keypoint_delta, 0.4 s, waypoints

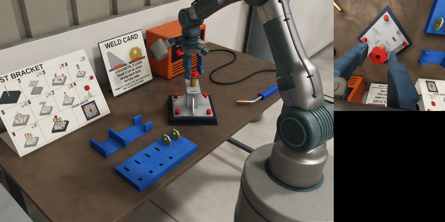R 100 627 1220, 1 100 1, -82 2 -58, 52. Base. Camera 1640, 1 55 83, 100 -1 0

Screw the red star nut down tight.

R521501489441499531555499470 B500500500
